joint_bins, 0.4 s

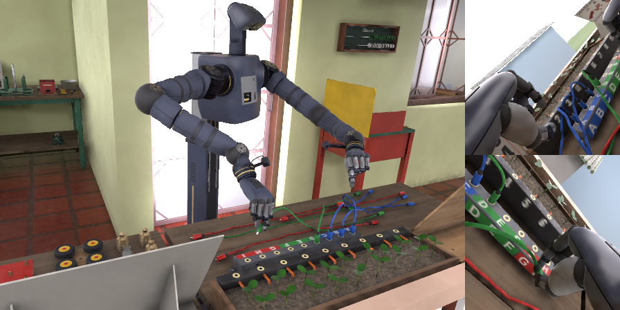R joints 61 87 -90 110 21 -45 78, 486 -504 82, 13 -18 -98, 93 -31 18, 2, tips 12 34 125, 16 58 126, 7 45 64, -10 42 57, -22 41 52. L joints 60 3 -69 57 114 -24 -69, 642 -188 156, 30 -57 -77, -18 76 -63, 15, tips 15 -26 124, 15 -68 125, 7 -44 74, -10 -40 66, -22 -39 60. Torso joints 718. Base. Camera 919 -1349 611, -51 80 -32, 83 55 4

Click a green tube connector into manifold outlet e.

130 122 137 118 153 151 155 0 128 128 128 128 128 128 128 128 128 128 128 128 128 128 128 128 128 128 128 128 128 128 41 128 128 128 128 128 128 128 128 128 128 128 128 128 128 128 128 128 128 128
